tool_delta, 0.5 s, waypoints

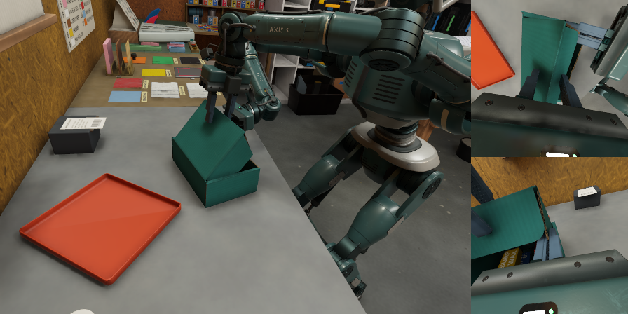R -48 357 707, -88 12 -46, -45 5 89, 2. L -17 297 634, -12 99 -7, 87 14 47, 40. Base. Camera 460, 5 54 84, 100 -9 0

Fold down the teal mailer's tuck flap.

R498500500499497499499 L499491514527500500490 B500500500
